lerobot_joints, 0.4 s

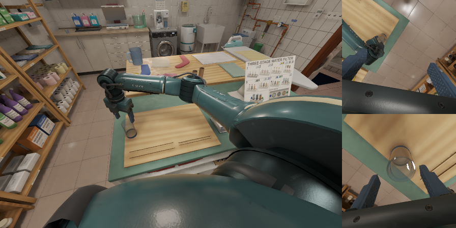R joints 74 17 -75 73 -108 94 105, 539 -75 141, 0 1 -100, -80 -60 -1, 72. L joints 149 3 -119 57 151 -107 47, 416 29 569, 0 0 -100, 0 100 0, 110. Torso joints 495. Base. Head -34 46. Camera 96 -45 564, 57 -39 -72, -57 -82 0
{"right_j1.pos": 73.8, "right_j2.pos": 17.4, "right_j3.pos": -75.0, "right_j4.pos": 72.6, "right_j5.pos": -107.6, "right_j6.pos": 94.0, "right_j7.pos": 105.3, "right_grip.pos": 66, "left_j1.pos": 149.4, "left_j2.pos": 3.0, "left_j3.pos": -119.5, "left_j4.pos": 56.8, "left_j5.pos": 150.9, "left_j6.pos": -107.1, "left_j7.pos": 47.1, "left_grip.pos": 100, "t1.pos": 495.0, "forward.pos": 0.0, "left.pos": 0.0, "turn_left.pos": 0.0, "pan.pos": -34.4, "tilt.pos": 45.8}

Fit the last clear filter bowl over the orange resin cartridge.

{"right_j1.pos": 73.4, "right_j2.pos": 17.9, "right_j3.pos": -75.1, "right_j4.pos": 74.4, "right_j5.pos": -107.7, "right_j6.pos": 94.0, "right_j7.pos": 106.0, "right_grip.pos": 66, "left_j1.pos": 149.4, "left_j2.pos": 3.0, "left_j3.pos": -119.5, "left_j4.pos": 56.7, "left_j5.pos": 150.9, "left_j6.pos": -107.1, "left_j7.pos": 47.1, "left_grip.pos": 100, "t1.pos": 495.0, "forward.pos": 0.1, "left.pos": 0.2, "turn_left.pos": 0.0, "pan.pos": -34.3, "tilt.pos": 45.7}
